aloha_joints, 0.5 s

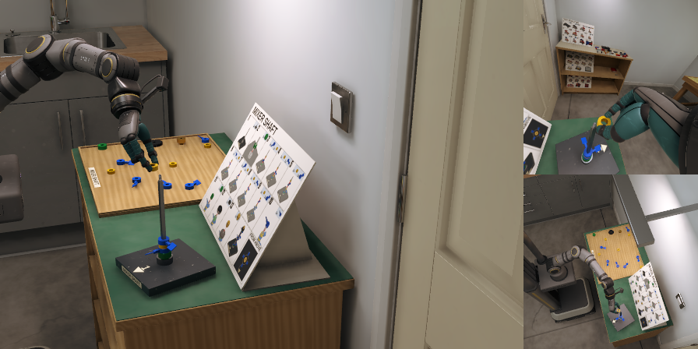R joints -2 54 -80 75 32 49 74, 434 -455 243, 41 -29 -87, -58 -82 0, 9, tips 14 23 105, 13 52 106, 5 37 57. Torso joints 508. Base. Camera 212 -1771 760, 30 87 -38, 94 -33 0
[-0.032, 0.949, -1.388, 1.304, 0.561, 0.848, 1.283, 0.11, 0.014, 0.023, 0.105, 0.013, 0.052, 0.106, 0.005, 0.037, 0.057, 0.508, 0.000, 0.000, 0.000]

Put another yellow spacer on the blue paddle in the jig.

[0.012, 1.027, -1.325, 1.287, 0.592, 0.788, 1.321, 0.00, 0.014, 0.029, 0.103, 0.014, 0.046, 0.105, 0.005, 0.037, 0.057, 0.508, 0.000, 0.000, 0.000]
